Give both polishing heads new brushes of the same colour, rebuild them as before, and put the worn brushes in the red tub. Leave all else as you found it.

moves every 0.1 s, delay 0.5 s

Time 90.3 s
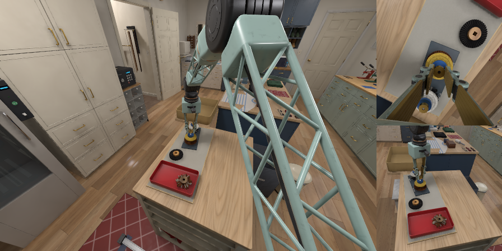C536 R504644432500600500400500496028e526494335

R500505500
R500506500
R500505500
R500505500
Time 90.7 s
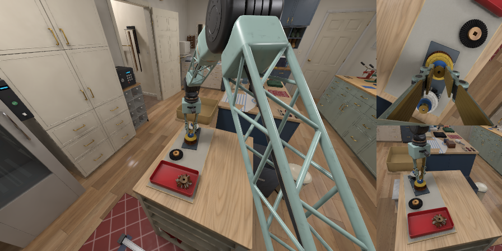C536 R504645432500600500400500497028e526495336

R500503500
R500500500
hold
hold
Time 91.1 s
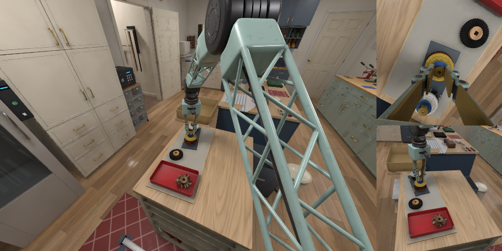C536 R504647432500600500400500497028e526496337

hold
hold
hold
R500500500500517500500
R500500500500535500500
